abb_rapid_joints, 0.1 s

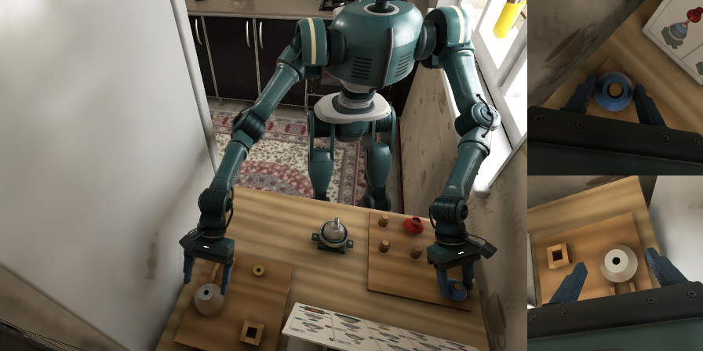R joints 52 40 -22 46 -143 58 7, 660 -557 100, 58 -22 -79, -35 -94 0, 88. L joints 68 1 -80 40 -144 59 62, 701 69 40, 59 12 -80, 20 -98 -1, 57. Torso joints 436. Base. Camera 987 -394 820, -68 0 -73, 6 100 -6
T_ROB_R: MoveAbsJ [52.3,40.3,-21.8,45.9,-143.1,57.8,7.4], vmax, fine, tool0;
T_ROB_R: g_MoveTo 88.2;
T_ROB_L: MoveAbsJ [68.4,0.8,-80.3,39.7,-143.9,58.6,62.5], vmax, fine, tool0;
T_ROB_L: g_MoveTo 56.9;
Set_torso [436.1];
Set_base [0.0,0.0,0.0];

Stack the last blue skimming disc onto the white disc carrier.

T_ROB_R: MoveAbsJ [52.3,40.4,-21.7,46.0,-143.1,57.8,7.4], vmax, fine, tool0;
T_ROB_L: MoveAbsJ [69.0,1.6,-80.1,41.5,-143.6,60.0,62.6], vmax, fine, tool0;
T_ROB_L: g_MoveTo 51.1;
